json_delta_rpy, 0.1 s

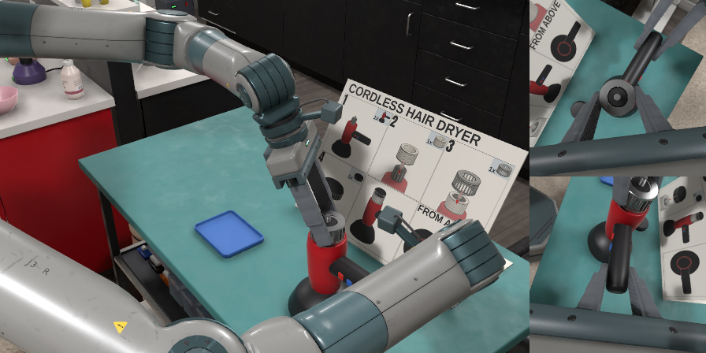R 701 -266 125, -4 64 -77, 93 30 20, 34. L 663 -150 183, 31 -21 -93, -55 -83 0, 56. Base. Camera 344 -876 770, 24 81 -53, 95 -30 -3

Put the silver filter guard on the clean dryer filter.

{"right": {"grip": 0.19}, "left": {"position": {"x": 0.1, "y": -0.3, "z": -0.1}, "grip": 0.58}}
